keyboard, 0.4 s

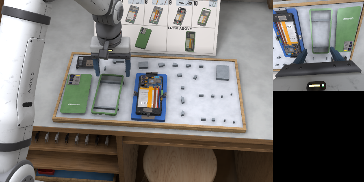R -82 838 888, 1 100 0, -100 1 5, 81. Base. Camera 912, -1 72 69, 100 1 0

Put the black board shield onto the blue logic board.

> a56 f7 w63 q1
